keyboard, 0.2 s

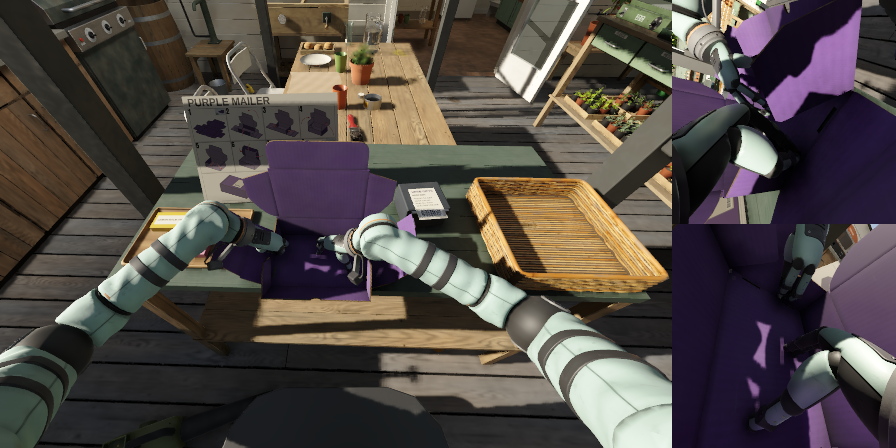R -5 566 339, -2 100 3, -80 -3 60, 81, tips 13 -10 103, 18 88 104, 3 90 105. L -152 556 361, 1 95 32, -100 1 1, 0, tips 13 -32 103, 16 -41 104, 2 -41 104. Base. Head 0 45. Camera 578, 0 78 63, 100 0 0

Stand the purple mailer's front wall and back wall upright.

R> x9 L> f2
